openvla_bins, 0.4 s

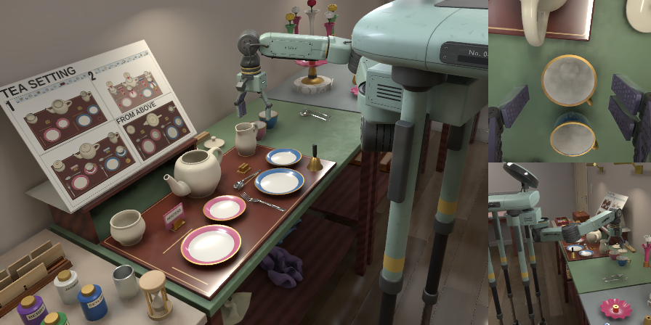R 37 -163 1420, 9 87 48, -86 -18 48, 91. Base. Camera 643, -9 -87 -49

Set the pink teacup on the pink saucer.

128 129 129 128 128 128 194 128 128 128
